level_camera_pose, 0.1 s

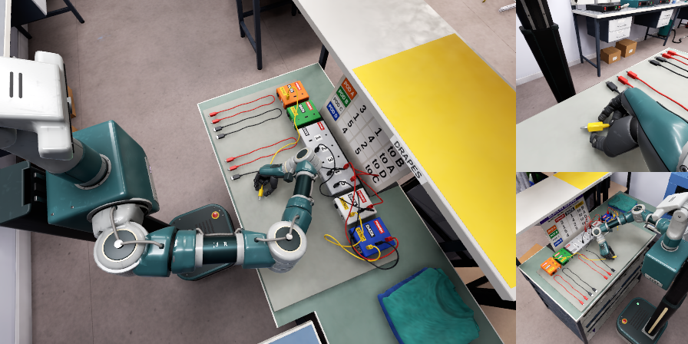R -31 876 285, -33 81 -50, -83 0 55, 13, tips 16 27 125, 15 66 125, 6 44 74, -10 40 66, -21 39 59. Base. Camera 1723, -5 92 38, 100 5 0
R492719321467581450417500555013t500500500i500500500m500500500r500500500l500500500 B500500500

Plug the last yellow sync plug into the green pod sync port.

R492720321470581450414500552011t499502500
